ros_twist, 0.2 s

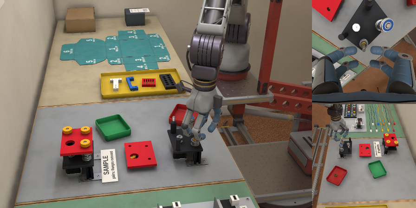R 575 541 903, 0 -1 -100, -73 -68 1, 27, tips 19 -22 131, 18 22 130, -18 21 130, -18 -21 130. Camera 839 1392 1502, -14 -86 -50, -99 16 0

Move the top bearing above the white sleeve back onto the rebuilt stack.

twist: {linear: {x: 0.001, y: -0.054, z: 0.070}, angular: {x: 0.01, y: 0.00, z: -0.24}}
gripper: {position: 0.028}
thumb: {thumb_x: 0.000, thumb_y: 0.000, thumb_z: 0.000}
index: {index_x: 0.000, index_y: 0.000, index_z: 0.000}
middle: {middle_x: 0.000, middle_y: 0.000, middle_z: 0.000}
ring: {ring_x: 0.000, ring_y: 0.000, ring_z: 0.000}
